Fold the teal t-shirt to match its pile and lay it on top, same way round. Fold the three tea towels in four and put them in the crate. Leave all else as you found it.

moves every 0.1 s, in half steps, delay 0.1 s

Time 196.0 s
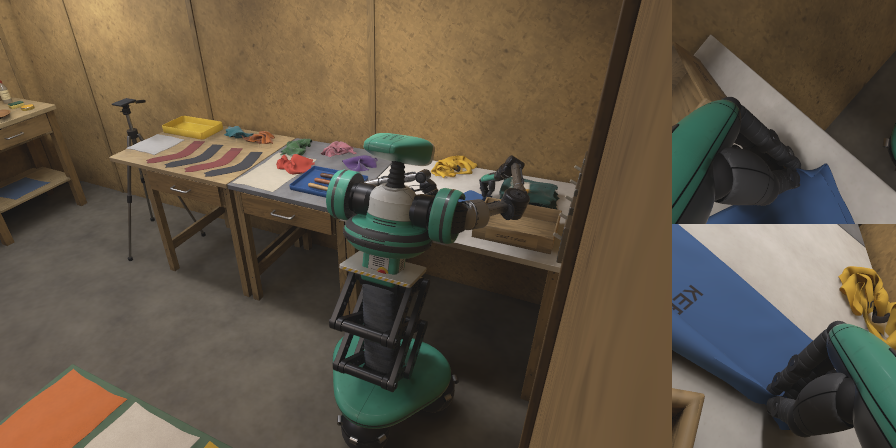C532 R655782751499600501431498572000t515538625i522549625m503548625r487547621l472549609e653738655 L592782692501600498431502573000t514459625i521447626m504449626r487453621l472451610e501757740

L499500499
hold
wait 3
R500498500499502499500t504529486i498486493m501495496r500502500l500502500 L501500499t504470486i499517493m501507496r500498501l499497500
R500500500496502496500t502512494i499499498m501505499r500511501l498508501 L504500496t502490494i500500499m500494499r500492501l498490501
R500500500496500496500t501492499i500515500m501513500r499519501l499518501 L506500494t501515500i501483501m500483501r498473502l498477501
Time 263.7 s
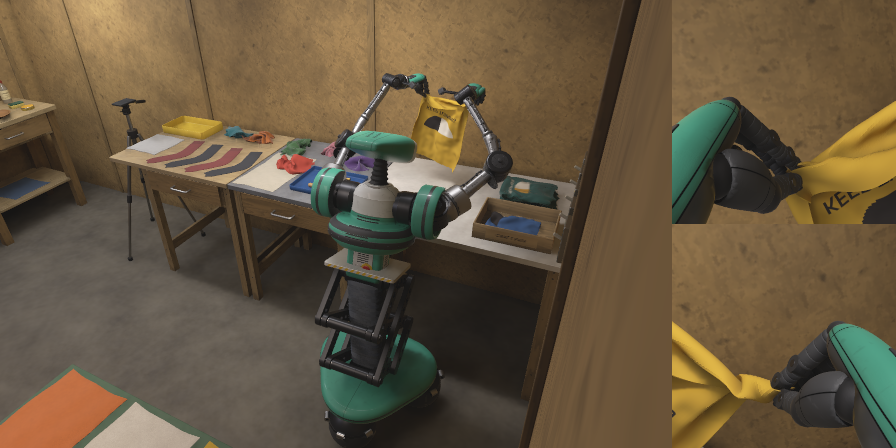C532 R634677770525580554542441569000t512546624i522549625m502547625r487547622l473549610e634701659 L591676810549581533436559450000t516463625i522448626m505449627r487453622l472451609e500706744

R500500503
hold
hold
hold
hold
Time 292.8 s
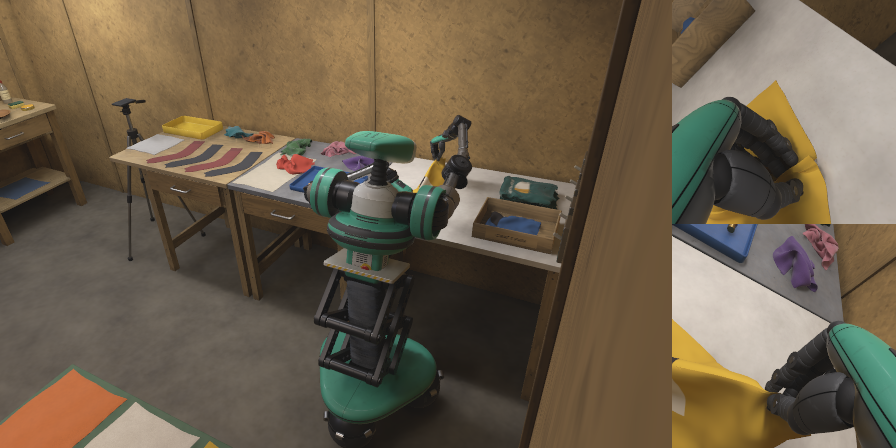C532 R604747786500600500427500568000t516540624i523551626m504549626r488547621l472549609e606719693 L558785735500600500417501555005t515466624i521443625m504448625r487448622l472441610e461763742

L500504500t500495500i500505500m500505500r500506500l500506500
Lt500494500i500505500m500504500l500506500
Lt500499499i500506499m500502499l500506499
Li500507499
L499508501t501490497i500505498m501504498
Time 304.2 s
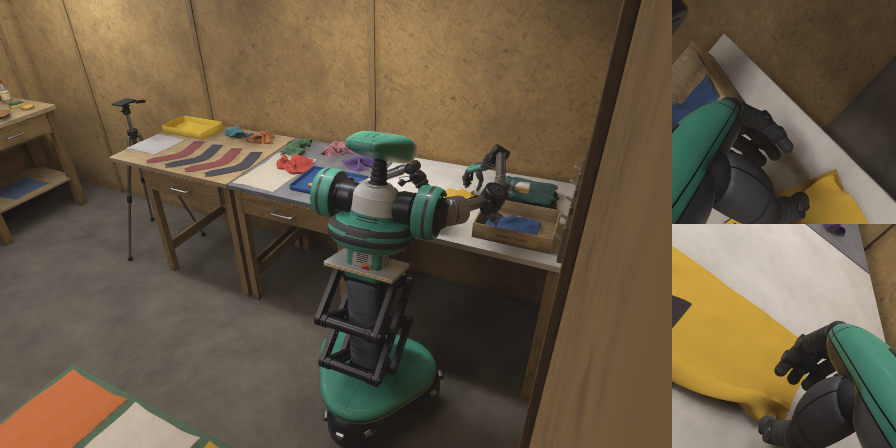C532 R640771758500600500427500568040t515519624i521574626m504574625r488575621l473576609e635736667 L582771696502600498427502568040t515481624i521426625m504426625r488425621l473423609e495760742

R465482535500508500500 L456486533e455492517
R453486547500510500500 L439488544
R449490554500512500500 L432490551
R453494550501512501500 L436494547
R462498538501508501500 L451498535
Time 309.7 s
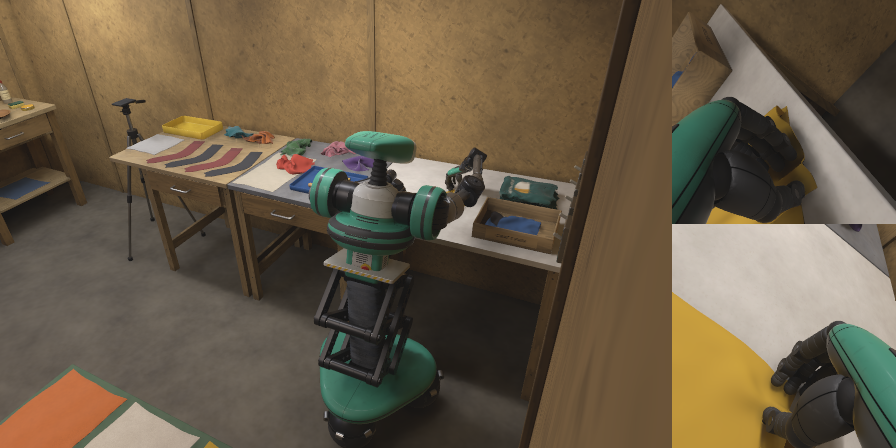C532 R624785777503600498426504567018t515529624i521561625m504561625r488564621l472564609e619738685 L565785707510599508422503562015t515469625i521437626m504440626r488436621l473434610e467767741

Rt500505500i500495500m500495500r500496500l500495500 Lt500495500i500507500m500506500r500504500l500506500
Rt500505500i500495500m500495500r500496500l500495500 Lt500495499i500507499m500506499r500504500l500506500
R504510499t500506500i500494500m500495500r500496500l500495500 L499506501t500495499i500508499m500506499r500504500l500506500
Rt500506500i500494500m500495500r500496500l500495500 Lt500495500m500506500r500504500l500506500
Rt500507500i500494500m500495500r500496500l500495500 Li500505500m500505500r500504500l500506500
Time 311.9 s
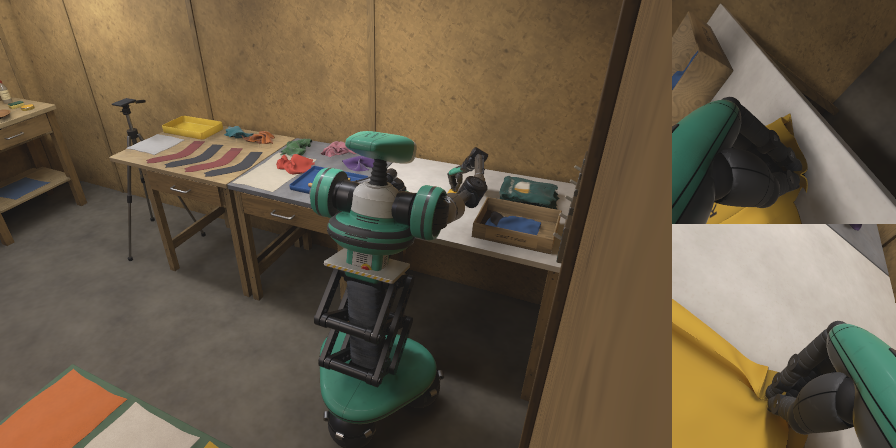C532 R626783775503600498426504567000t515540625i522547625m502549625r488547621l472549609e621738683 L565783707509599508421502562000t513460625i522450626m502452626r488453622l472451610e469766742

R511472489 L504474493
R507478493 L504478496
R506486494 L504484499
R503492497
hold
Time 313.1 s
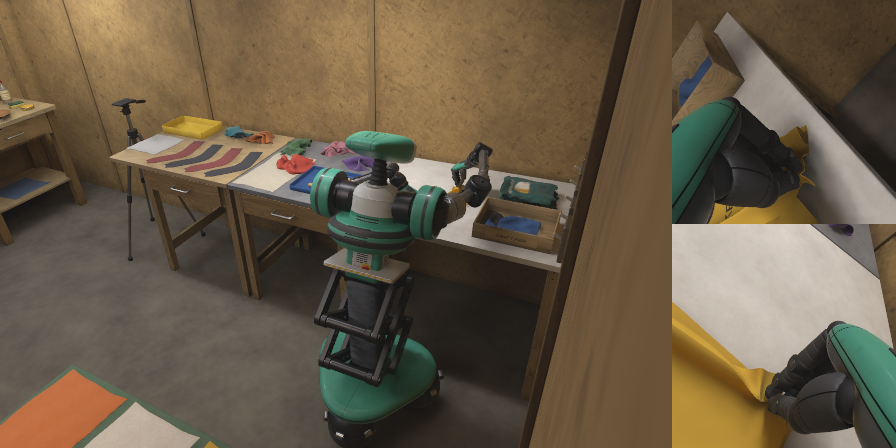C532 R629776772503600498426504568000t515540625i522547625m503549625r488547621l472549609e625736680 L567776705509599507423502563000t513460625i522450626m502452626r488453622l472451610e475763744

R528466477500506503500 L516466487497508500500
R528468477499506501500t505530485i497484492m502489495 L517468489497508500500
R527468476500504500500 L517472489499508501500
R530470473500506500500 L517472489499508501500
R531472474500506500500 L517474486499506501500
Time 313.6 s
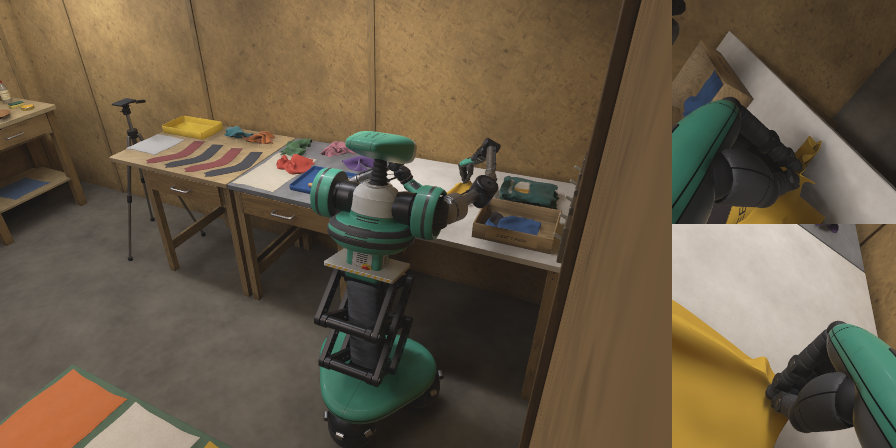C532 R636768766502600498430503571000t513544623i521548625m501551627r488546621l472549609e630733674 L571768702509600505427503569000t513460625i522450626m502452626r488453622l472451610e483760745

R532474473500506500500 L518476487497506500500
R532476473500506500500 L518480487497506500500
R532478473500506500500e517486477 L518480487497506503500
R534480472500506500500 L520482486497506503500
R534482472500506500500 L520484486499506501500
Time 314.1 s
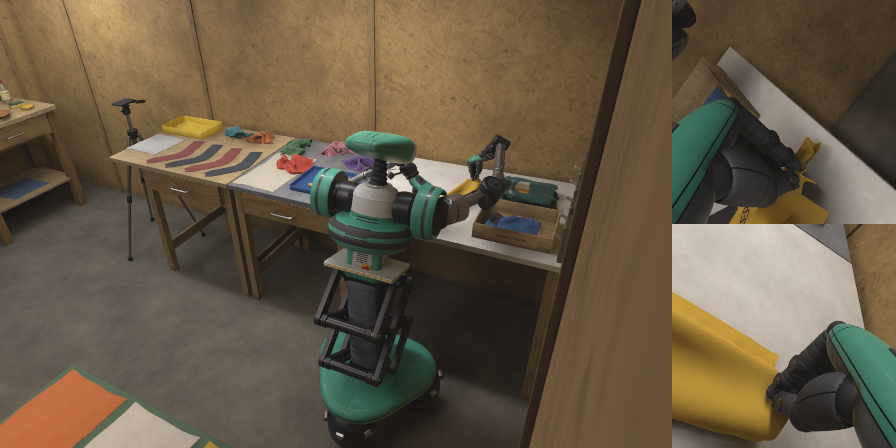C532 R644762760502600498434503575000t513545623i521548625m501551627r488547621l472549609e635731668 L576762699507600502431504572000t513460625i522450626m502452626r488453622l472451610e492757744

R528486474 L516488487499506501500
R520488483500502500500 L511490491
R510494490 L507496496
L501498499
hold
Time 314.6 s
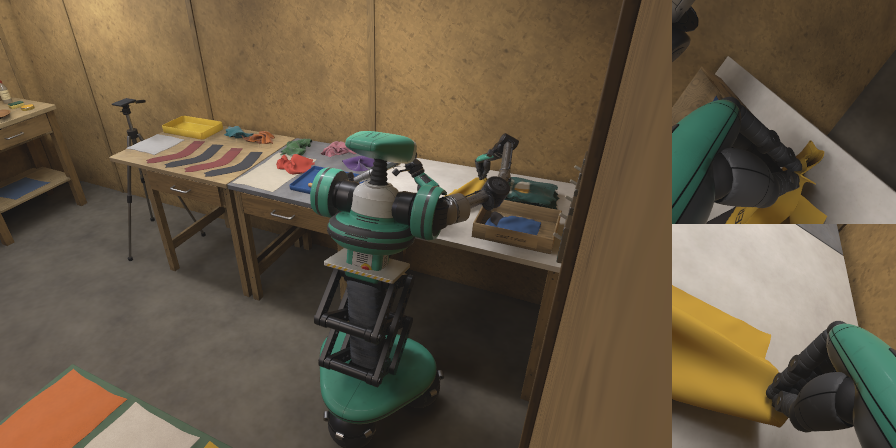C532 R650760755502600498436503577000t513545623i521548625m501551627r488547621l472549609e636730665 L579760697506600501433504575000t513460625i522450626m502452626r488453622l472451610e496755744

hold
hold
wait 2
R500498500500502500500
hold
hold
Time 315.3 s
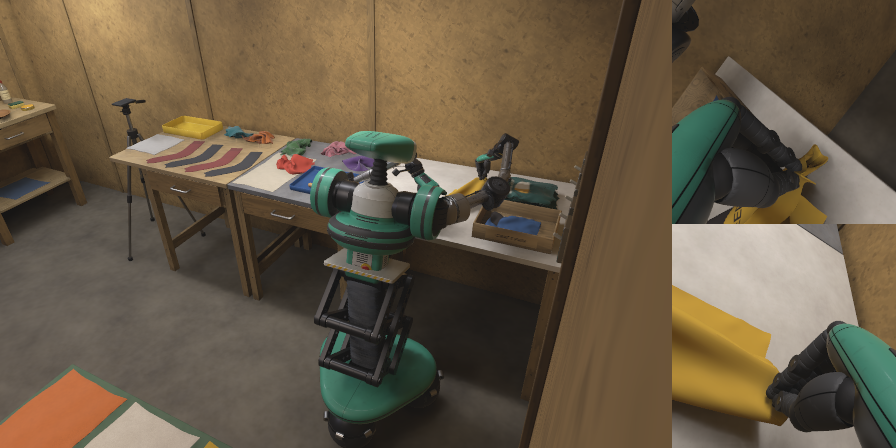C532 R650760755502600497436503577000t513545623i521548625m501552627r488547621l472549609e636730665 L579760697507600501433504575000t513460625i522450626m502452626r488453622l472451610e495755744

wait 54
R494502506500498500500 L499508501
R489508511 L494520503
R480514520 L490532507501498499500
R476518524499498499500 L487538510501496499500
R473518527499496499500 L487538513
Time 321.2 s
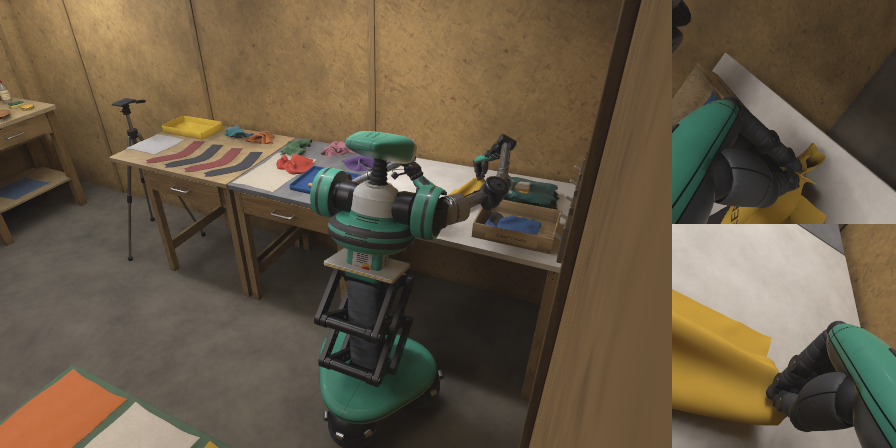C532 R647762759502600497435504576000t512545623i521548625m501552627r488547621l472549609e635731668 L577766698507600502432503574000t513460625i522450626m502452626r488453622l472451610e491758744

R473520527500496500500 L484534513500496500500
R473520527 L483528514
R472522526500496500500 L482526516500496500500
R473522524500496500500 L482522518
R473524524500496500500 L480522520500496500500
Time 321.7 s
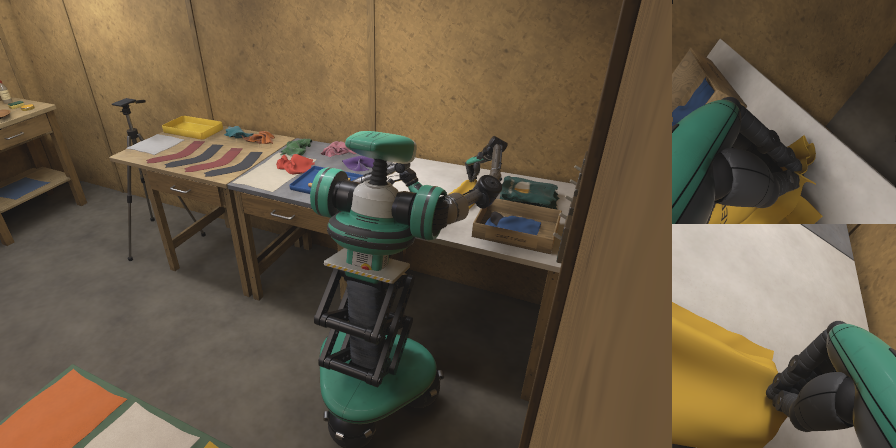C532 R640768765502600497433504574000t512545623i521548625m501552627r488547621l472549609e630733674 L573774702507600502430504572000t513460625i522450626m502452626r488453622l472451610e483762743

R475524526501496499500 L479520521
R475526526501496499500 L477518520500496500500
R472526526500496500500 L476514521
R473524524500496500500 L476512521501498501500
R477520520500496500500 L479508518501498501500
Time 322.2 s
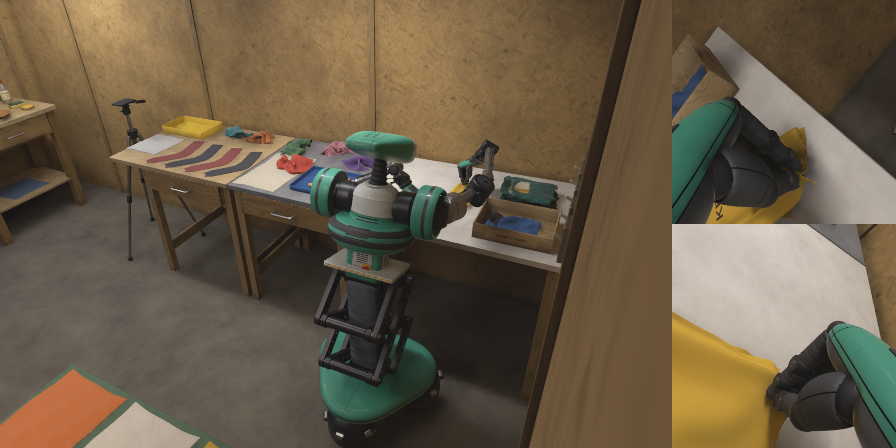C532 R633774772503600497430504571000t512545623i521548625m501552627r488547621l472549609e624734680 L568778708507600502428503570000t513460625i522450626m502452626r488453622l472451610e474764743

R484516513 L484502513500498500500
R492508506 L492500509
hold
L500500500
hold
hold
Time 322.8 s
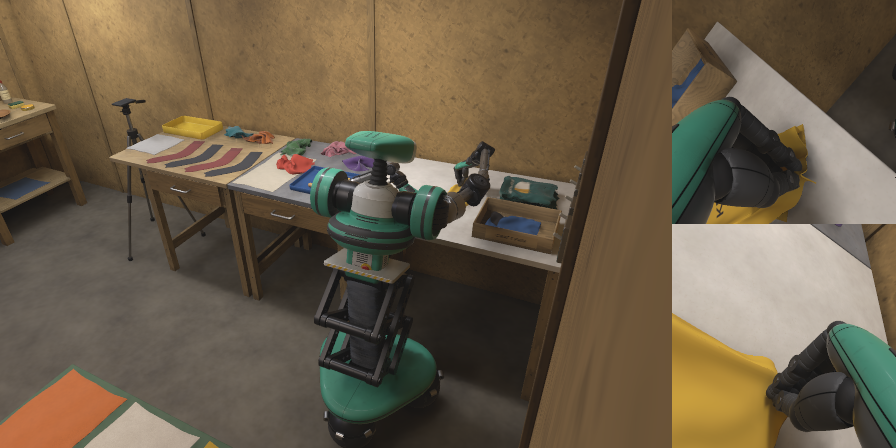C532 R631776774503600497429504571000t512545623i521548625m501552627r488547621l472549609e622735682 L565779710507600502428503569000t513460625i522450626m502452626r488453622l472451610e472764743

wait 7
Lm501494500r501494500l499495500
hold
Lm501493500r501494500l499495500
Lm502493500r500494500l500495500
Lm502494500r500494500l500495500
Lm501494500r500494499l500494500
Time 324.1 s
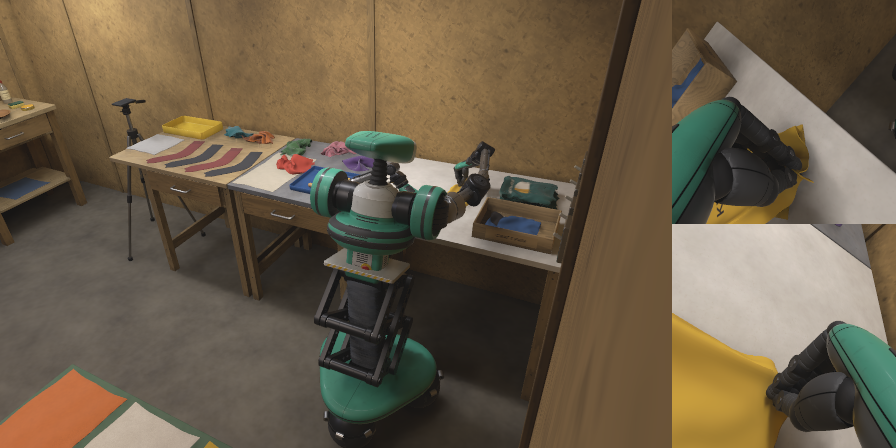C532 R631776774503600497429504571000t512545623i521548625m501552627r488547621l472549609e622735682 L565779710507600502428503569000t512455623i522448626m503440627r489445621l471445610e472764743

Lm500494499r500494499l500493500
Lm500494499r499493500l500493500
Lm500495498r499492501l500492500
Lm500499498r499491501l501492500
Lr500493501l501491500
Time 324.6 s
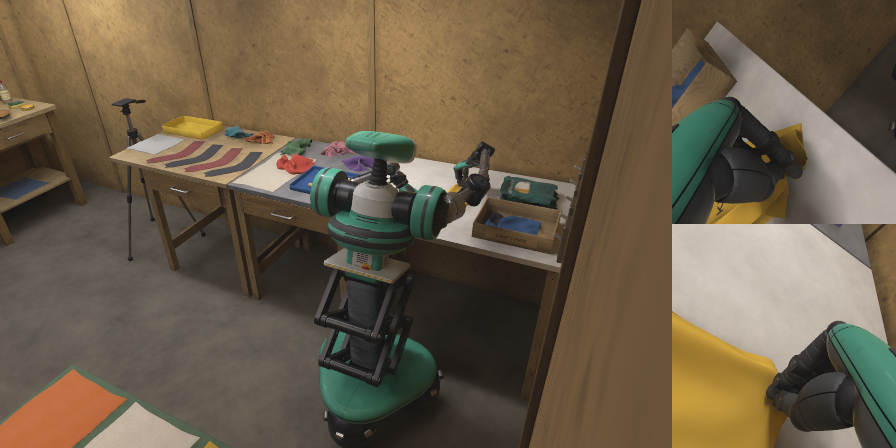C532 R631776774503600497429504571000t512545623i521548625m501552627r488547621l472549609e622735682 L565779710507600502428503569000t510439616i520459622m504427627r488434621l471434610e472764743

hold
Lr500498500
hold
Lt506509504i500499500m500514499r499510500l500510500
Lt503536509i502475504m500511499r500506500l500506500
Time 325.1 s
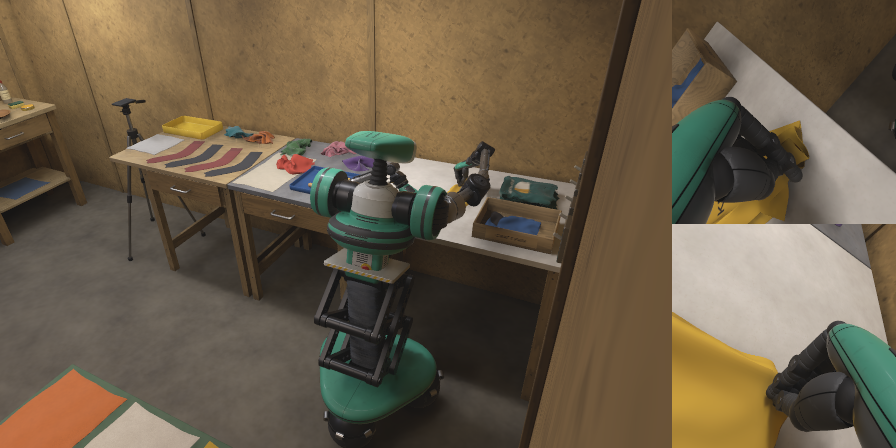C532 R631776774503600497429504571000t512545623i521548625m501552627r488547621l472549609e622735682 L565779710507600502428503569000t510439616i520459622m504429626r487430622l472428610e472764743

Lt505547508i501475503m500505499r500499500l501499499
Lt506553505i501466504m501493499r501490500l501490500
Lt505528501i499483501m500488500r500488500l500488500
Lt501506500i499488500m500488500l500491500
Lt499494501
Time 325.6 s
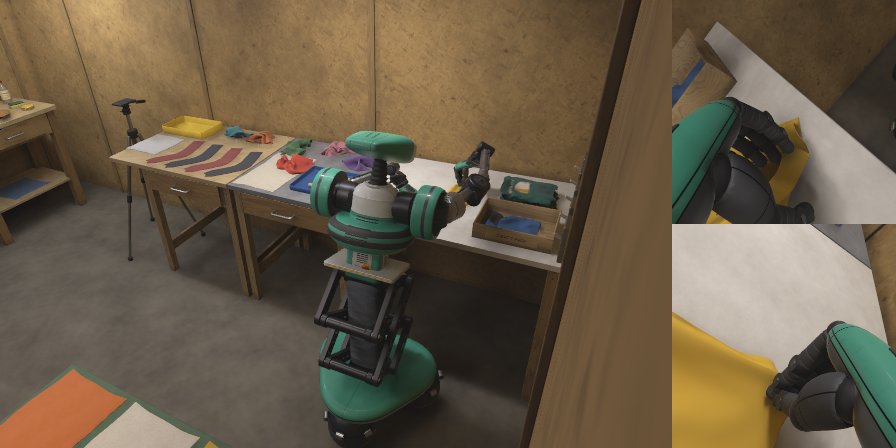C532 R631776774503600497429504571000t512546623i521548625m501552627r488547621l472549609e622735682 L565779710507600502428503569050t517491624i521426626m504426625r488423622l472421610e472764743

hold
hold
hold
Lt500499500
hold
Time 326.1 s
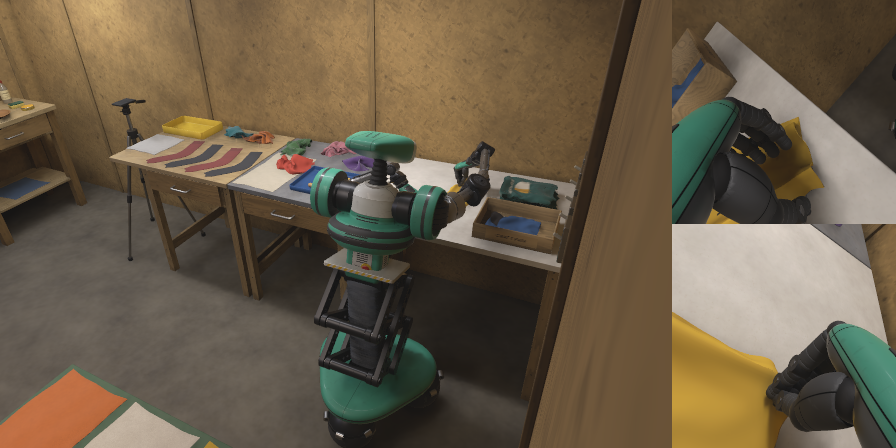C532 R631776774503600497429504571000t512546623i521548625m501552627r488547621l472549609e622735682 L565779710507600502428503569046t515484625i521423625m504422625r487422622l473420609e472764743

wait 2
L500496500
L500482500
L500466500
L499448499
L497440500
L487440507499496501500
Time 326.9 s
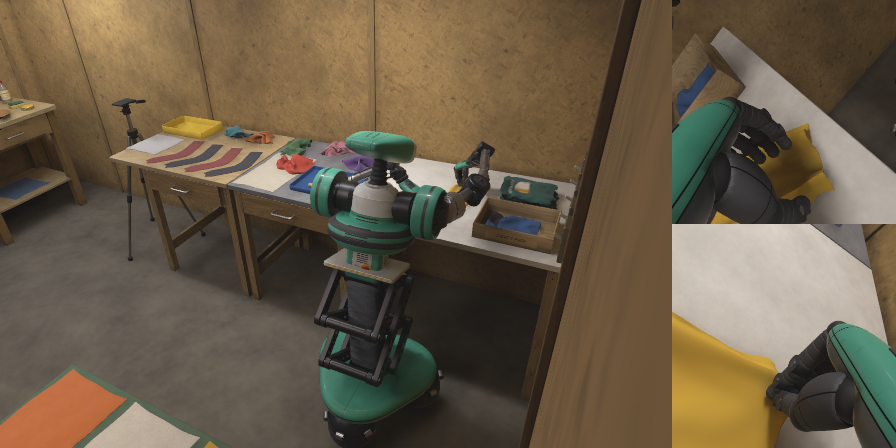C532 R631776774503600497429504571000t512546623i521548625m501552627r488547621l472549609e622735682 L565769710507600503428504569046t515484625i521423625m504422625r487422622l473420609e475760745

L472446517497494503500
L451452527496490504500
L439460533494488506500
L441472531494488506500e442482502
L452484526496490504500
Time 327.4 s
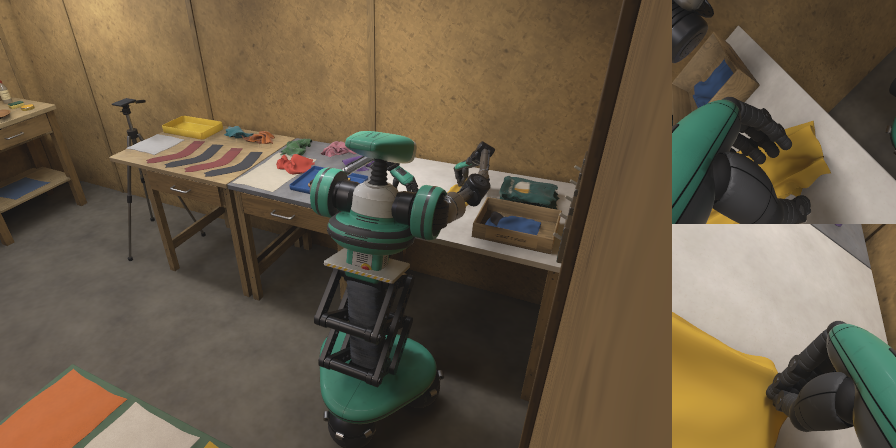C532 R631776774503600497429504571000t512546623i521548625m501552627r488547621l472549609e622735682 L554758716504600499422504563046t515484625i521423625m504422625r487422622l473420609e465755746

L472492514497494503500
hold
hold
hold
hold
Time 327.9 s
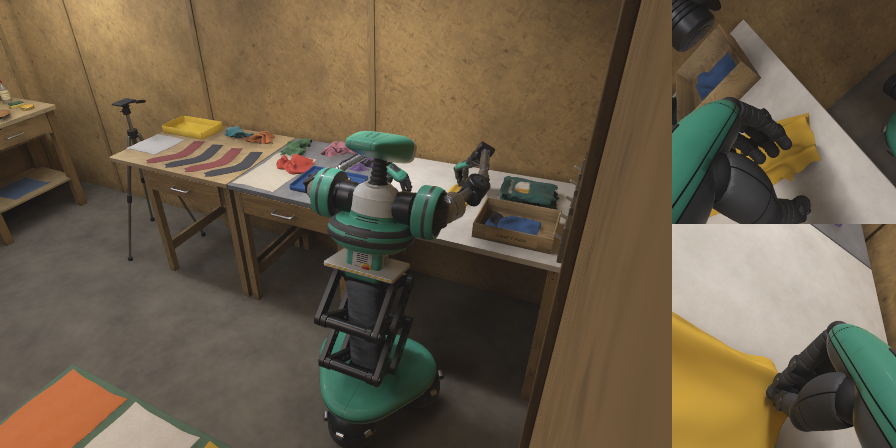C532 R631776774503600497429504571000t512546623i521548625m501552627r488547621l472549609e622735682 L550757718503600498420504560046t515484625i521423625m504422625r487422622l473420609e461755746

Li500499500
Lt500503500i500495501m500505498r500501499
Lt500511501i498486502m501520488r500514494l501507500
Lt500521500i496478500m502532468r502533476l504526492
Lt500523499i495479498m502527458r502536457l507541471
Lt500518498i496486497m502515466r504522453l505532457
Lm501502482r502507472l505514462
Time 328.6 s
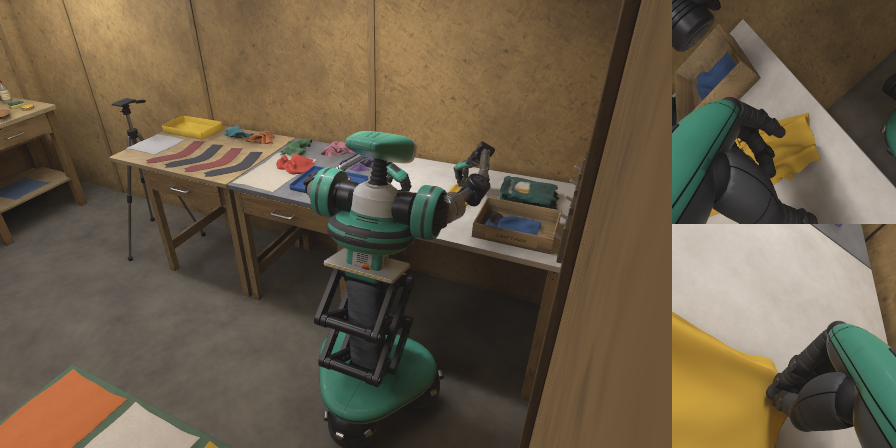C532 R631776774503600497429504571000t512546623i521548625m501552627r488547621l472549609e622735682 L550757718503600498420504560064t515506625i516398625m506455588r490458589l476455592e462755746

Lt500504499m500501491r499499489
Lr500500498l501500494
Lr500500496l501500496
Lt500497501i500507502m500500499
L503506497t500492501i500513501r500500497
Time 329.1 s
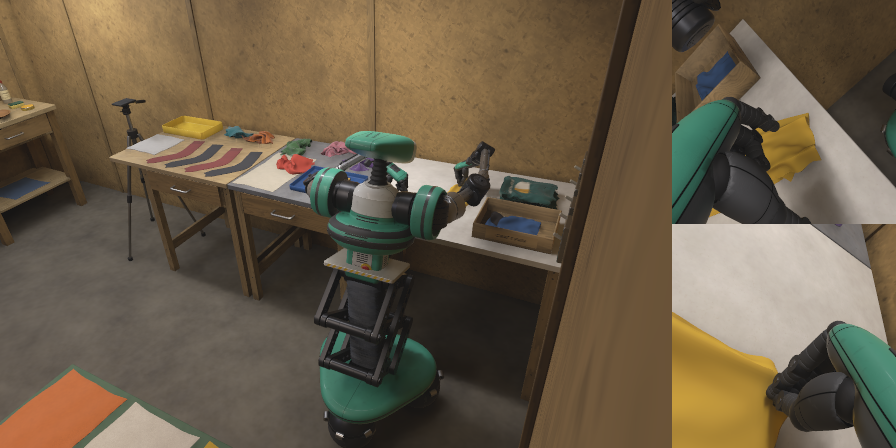C532 R631776774503600497429504571000t512546623i521548625m501552628r488547621l472549609e622735682 L550757718503600498420504560071t515512623i515395624m506457574r490460568l479461561e462755746

L508514494501502501500t500489501i500515501l500500499
L514522489t500489501i500511500
L520526486501502501500t500488500i500511500
L521530484t500488500i500512500
L523528483500502500500t500489500i500512500
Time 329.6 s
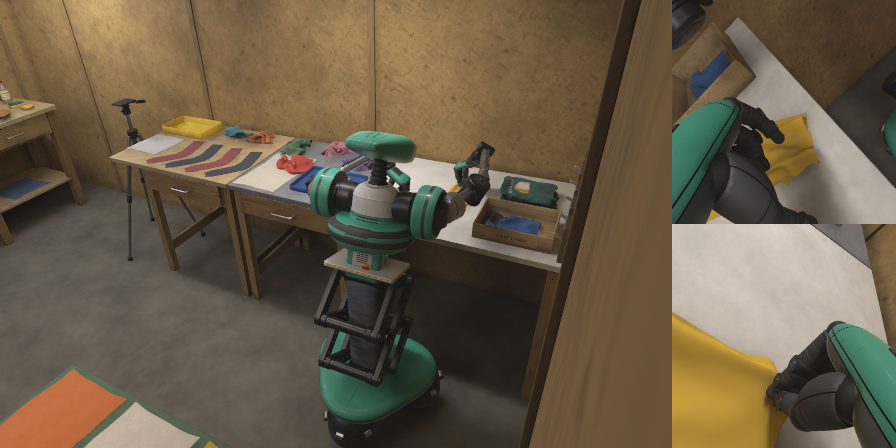C532 R631776774503600497429504571000t512546623i521548625m501552628r488547621l472549609e622735682 L553762715502600499421502562046t515497625i515415626m506456574r490460566l479461560e465757746

L523530483500504500500t500489500i500512500
L521530484501504501500t500489500i500505500
L521530484t500490500i500505500
L521530484501502501500t500501500i500504500
L521530484t501492498i502514497m500500498r500499498l500499498
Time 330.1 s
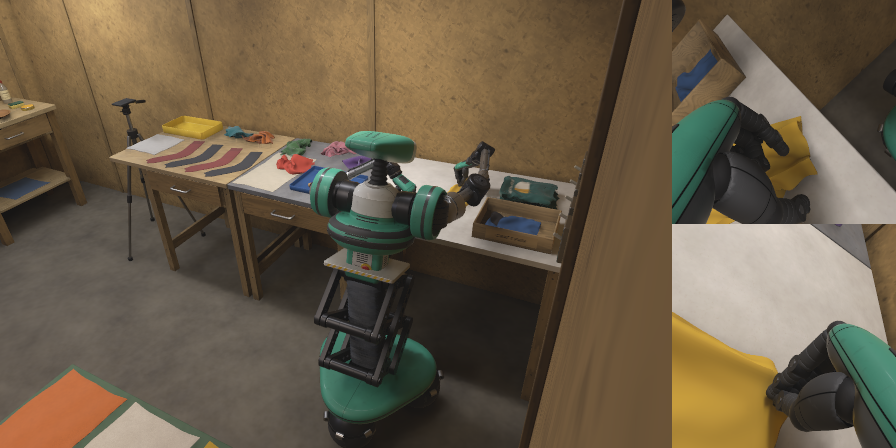C532 R631776774503600497429504571000t512546623i521548625m501552628r488547621l472549609e622735682 L559770712501600499423501563023t515481625i515428626m506457574r490460566l479461560e470760745

L521528484501502501500t500497500i500501500m500500501r500499500l500499500
L517522486t500491499i500506499m500500499r500500499l500500499
L513516490500502500500t500500501i499493501m500500501r500500501l500500501
L507510496t500501500
hold
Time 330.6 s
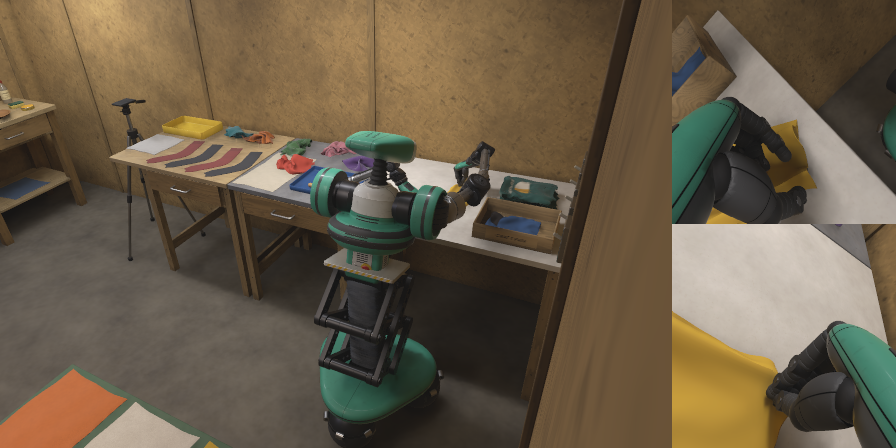C532 R631776774503600497429504571000t512546623i521548625m501552628r488547621l472549609e622735682 L563776708499600500424500565016t515476624i516433625m506457574r490460565l479461559e473763744

hold
hold
hold
L499508499
L499518499
L500524500
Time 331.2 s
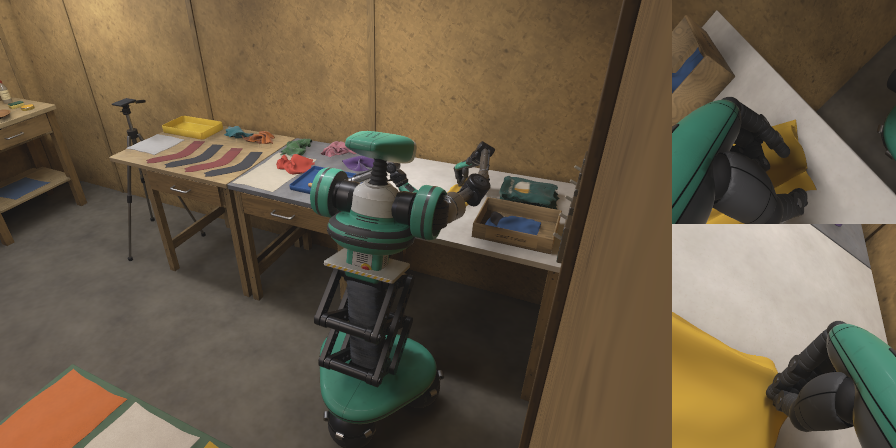C532 R631776774503600497429504571000t512546623i521548625m501552628r488547621l472549609e622735682 L563778708500600499424500565020t515478624i516429625m506457574r490460566l478460560e472763743

L500522500501500499500
L500522500
L500522500
L500514500
hold
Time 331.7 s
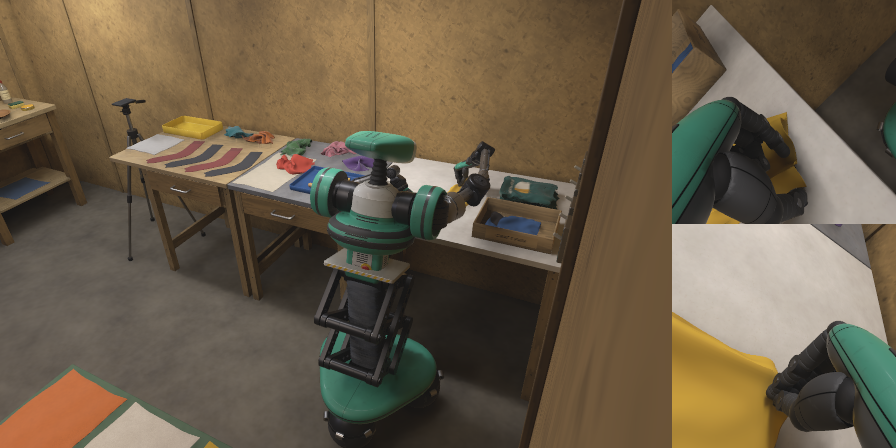C532 R631776774503600497429504571000t512546623i521548625m501552628r488547621l472549609e622735682 L564783709500600500424500565020t515478624i516429625m506457574r490460566l478460560e471765742

hold
Lt500497500i500501500
Lt500495500i500504500
hold
Lt500496500
Lt500497500i500504500
Lt500497500
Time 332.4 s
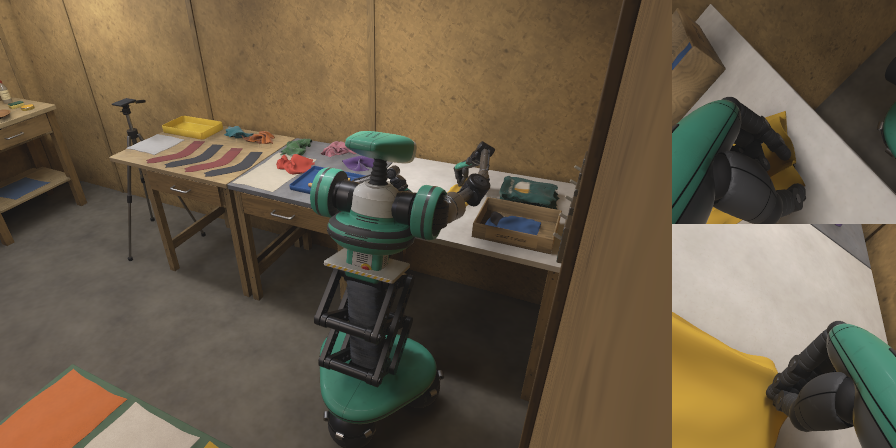C532 R631776774503600497429504571000t512546623i521548625m501552628r488547621l472549609e622735682 L564783709500600500424500565013t515472624i516433625m506457574r490460566l478460560e471765742

Lt500497500i500504500
Lt500497500i500504500
Lt500497500i500504500
Lt500497500i500504500
Lt500497500i500504500
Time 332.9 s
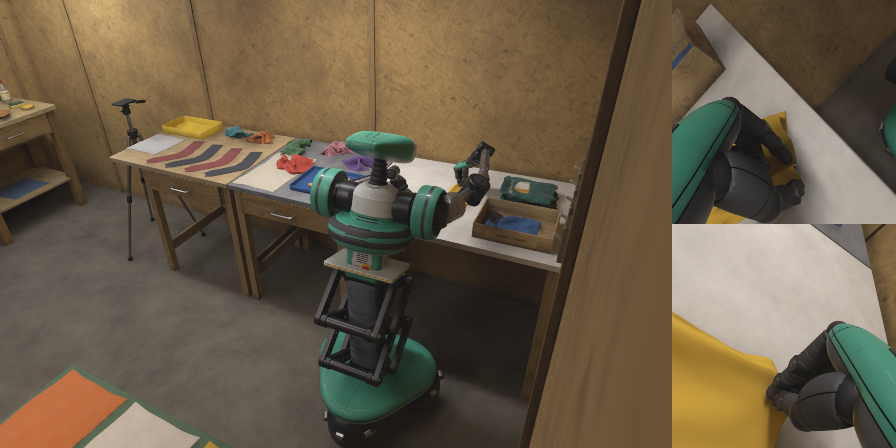C532 R631776774503600497429504571000t512546623i521548625m501552628r488547621l472549609e622735682 L564783709500600500424500565005t515468624i516438625m506457574r490460566l478460560e471765742

Lt499496500i500504500
Li500505500
Lt499496500i500505500
Lt500496500i500505500
Lt500496500i500505500
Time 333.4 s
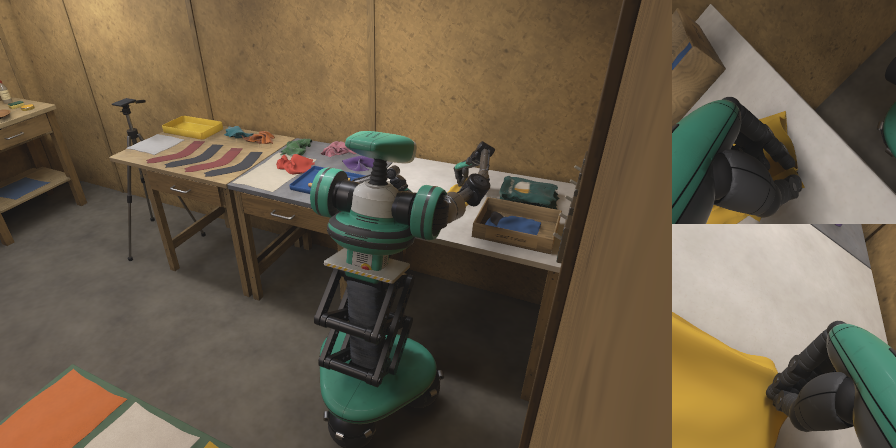C532 R631776774503600497429504571000t512546623i521548625m501552628r488547621l472549609e622735682 L564783709500600500424500565000t515463624i516445626m506457574r490460566l478460560e471765742

Lt501496500i501505499
Lt500495500i501506499
Lt500494500i501506498
Lt500493499
Lt501492497i501507497
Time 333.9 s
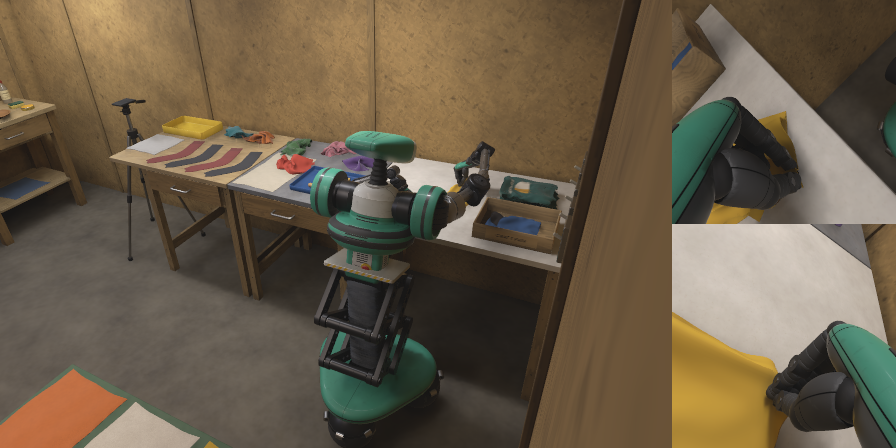C532 R631776774503600497429504571000t512546623i521548625m501552628r488547621l472549609e622735682 L564783709500600500424500565000t514461626i516447626m506457574r490460566l478460560e471765742

Lt502480492i503519492m500500498r500500498l501500498
Lt504470485i506530485m500500497r500500497
Lt504467483i506533482m500500497l501500497
Lm500500497r500500497
Li505531483m500500497r500500497l500500498
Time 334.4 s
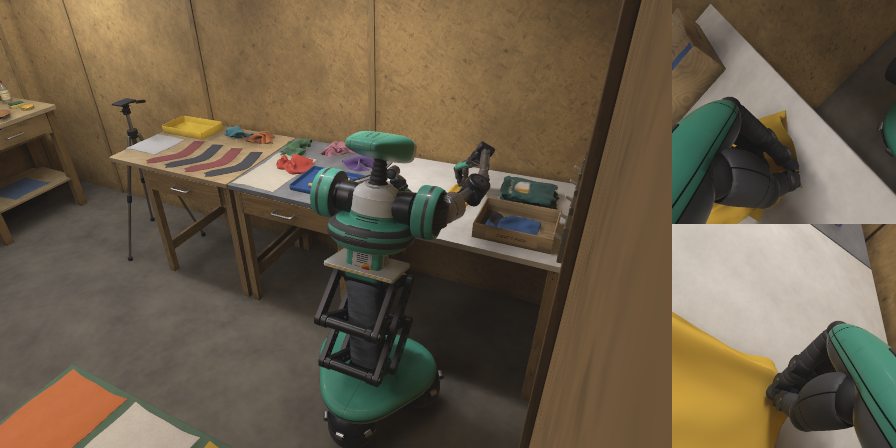C532 R631776774503600497429504571000t512546623i521548625m501552628r488547621l472549609e622735682 L564783709500600500424500565000t513460625i517448626m506456571r490460563l479460557e471765742

Lt506467484m500500497l500500498
Lm500500497r500500497l500500498
Lm500500497l500499498
Lm500500497r500499497l500499498
Lm500500497l500499498
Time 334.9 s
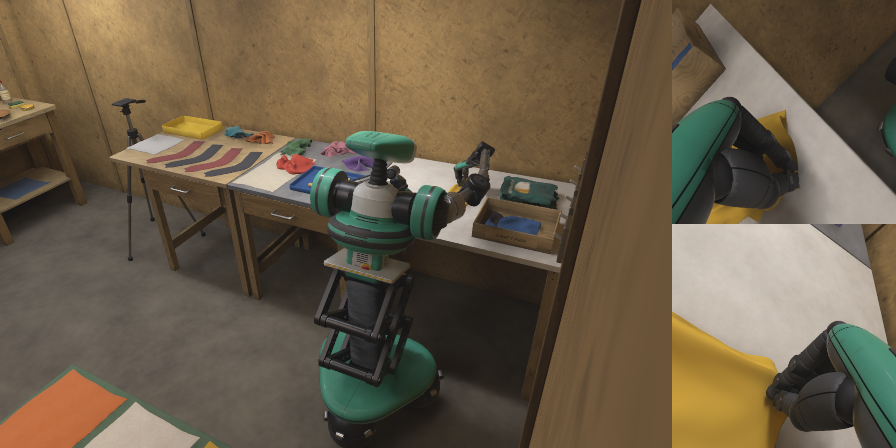C532 R631776774503600497429504571000t512546623i521548625m501552628r488547621l472549609e622735682 L564783709500600500424500565000t513460625i517449626m506456566r490460559l479459554e471765742

Lr500499498l500499498
Lm500499498l500499498
Lr499499499
Lm500499499r499499499
hold
Lr500499499
hold
Lr500499499
hold
L500492500
L500484500
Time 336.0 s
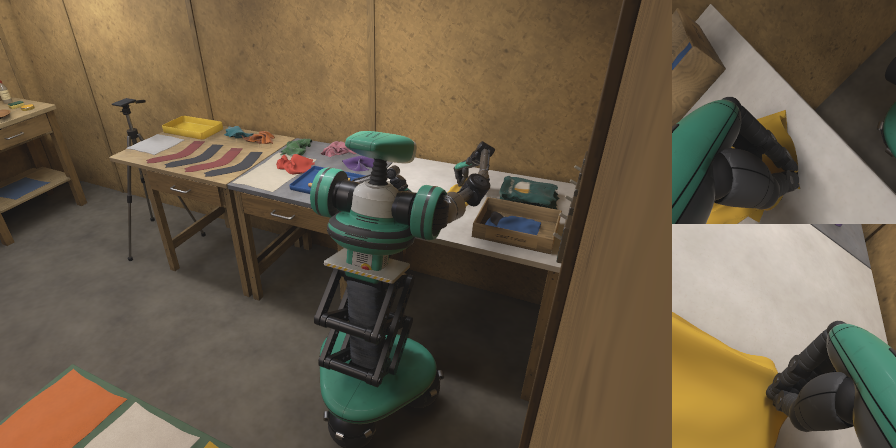C532 R631776774503600497429504571000t512546623i521548625m501552628r488547621l472549609e622735682 L564783709500600500424500565000t513460625i517449626m506455563r490457556l478458551e471765742

L500474503
L500468503
L500462503
L500462503
L499468501
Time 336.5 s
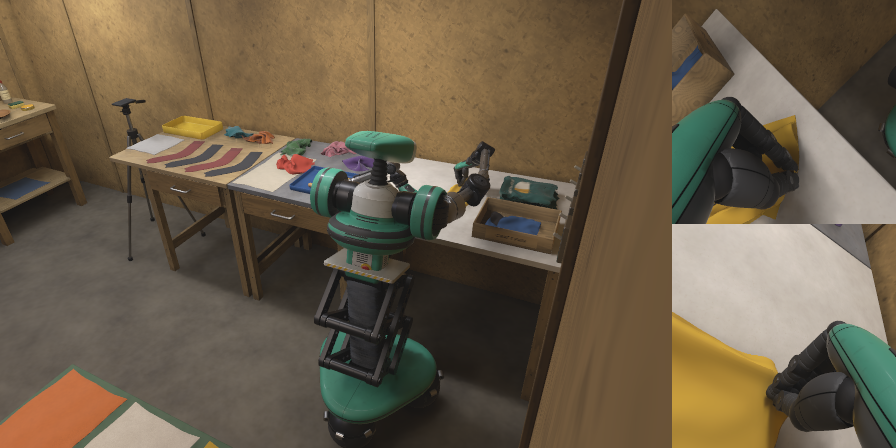C532 R631776774503600497429504571000t512546623i521548625m501552628r488547621l472549609e622735682 L564776709500600500424500565000t513460625i517449626m506455563r490457556l478458551e473762744

L499478501
L499488501
hold
hold
hold
R504490496 L504494493501502501500
